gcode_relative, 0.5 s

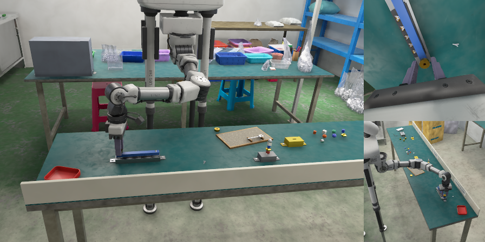R 760 -305 904, 1 -1 -100, 99 -13 1, 34. Base. Camera 1729 -234 1502, -88 15 -44, 15 99 4

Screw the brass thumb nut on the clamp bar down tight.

G91 G1 X-0.5 Y-0.1 Z0.3 A0.1 B-0.2 C-10.6 S14.0
